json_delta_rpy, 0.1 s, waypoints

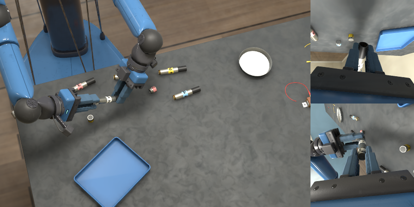R 524 109 150, -28 80 -52, 37 -41 -83, 19. L 493 192 103, 41 -49 -76, 88 44 19, 19. Base. Camera 1209 155 1553, -42 9 -90, 13 99 4

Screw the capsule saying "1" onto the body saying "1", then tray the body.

{"right": {"position": {"x": -0.7, "y": -0.2, "z": -0.1}, "rotation": {"roll": 0.0, "pitch": -0.8, "yaw": 0.5}, "grip": 0.31}, "left": {"position": {"x": -0.3, "y": 0.0, "z": 0.4}, "rotation": {"roll": 0.1, "pitch": -0.3, "yaw": -0.6}, "grip": 0.00}, "base": {"forward": 0.7, "left": 0.3, "turn_left": 0.0}}
